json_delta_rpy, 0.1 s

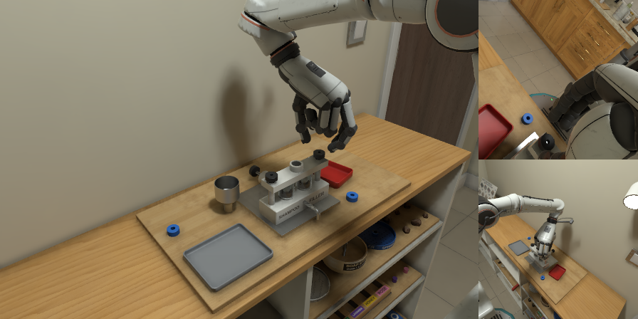R 560 -69 174, -1 -1 -100, -92 -40 1, 45, tips 21 34 177, 34 99 178, 9 100 178, -14 57 94, -30 55 85. Base. Camera 63 507 577, 70 -49 -52, -59 -81 -4

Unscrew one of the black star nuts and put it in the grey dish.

{"arm": {"position": {"x": -2.0, "y": 1.9, "z": -7.6}, "rotation": {"roll": 0.0, "pitch": 0.0, "yaw": -0.6}, "grip": 0.30, "thumb": {"thumb_x": -0.1, "thumb_y": 3.4, "thumb_z": -0.1}, "index": {"index_x": 0.0, "index_y": -4.2, "index_z": 0.0}, "middle": {"middle_x": 0.0, "middle_y": -3.2, "middle_z": -0.1}}}
